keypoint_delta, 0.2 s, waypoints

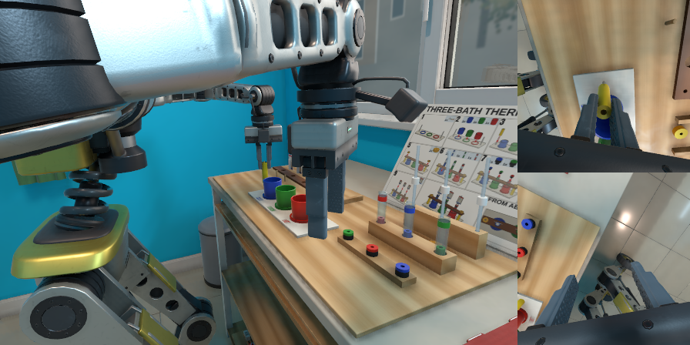R 78 152 342, 0 100 0, -48 0 -88, 68. L 6 221 897, -1 100 0, 100 1 2, 16. Base. Camera 325, -1 26 96, 100 5 0

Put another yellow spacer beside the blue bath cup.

R500500500 L500524500495500500506500500 B500500500
